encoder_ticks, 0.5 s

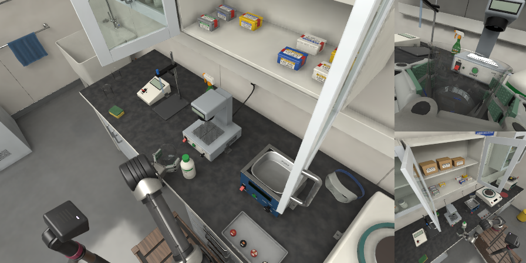R joints -80 52 121 -115 83 -5, 555 492 80, 96 27 -7, 27 -96 -2, 112. Camera 231 -255 1219, 37 52 -77, 73 -67 -10
1136,2639,3425,739,2991,1986,112

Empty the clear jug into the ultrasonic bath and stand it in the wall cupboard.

1136,2640,3424,740,2991,1986,94
